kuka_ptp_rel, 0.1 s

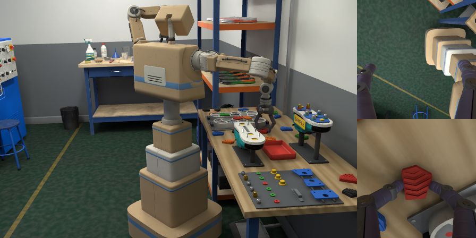R joints 99 88 -118 113 -71 -8 11, 243 -503 18, 1 0 -100, -22 98 0, 38, tips 0 -28 146, 0 27 146. L joints -4 147 30 108 -82 59 -139, 286 371 385, 0 0 -100, 0 -100 0, 126, tips 0 75 146, 0 -74 147. Torso joints 486. Base. Camera -1323 -1494 649, 65 70 -30, 73 -68 -2

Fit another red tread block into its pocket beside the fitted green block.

R: PTP_REL {A1 0.08, A2 0.02, A3 0.11, A4 0.05, A5 -0.18, A6 0.05, A7 0.05}
R: GRIP(21.5)
R: SET_thumb({thumb_x 0.0, thumb_y 1.0, thumb_z -0.6})
R: SET_index({index_x 0.0, index_y -1.2, index_z -0.6})
